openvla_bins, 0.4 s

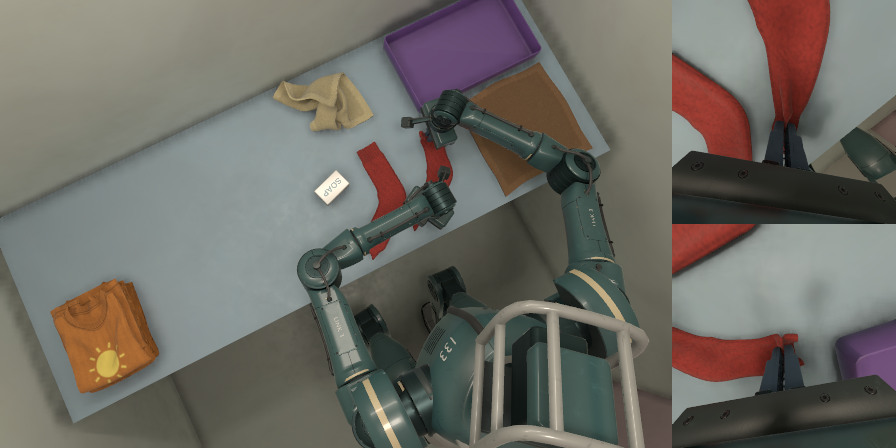R 249 -232 1290, -2 12 99, -34 -93 11, 4. L 219 -26 1263, -1 13 99, 81 58 -7, 4. Base. Camera 2061, 0 -13 -99

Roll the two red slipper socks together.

126 126 106 127 129 128 9 128 126 107 129 127 128 9 128 128 128
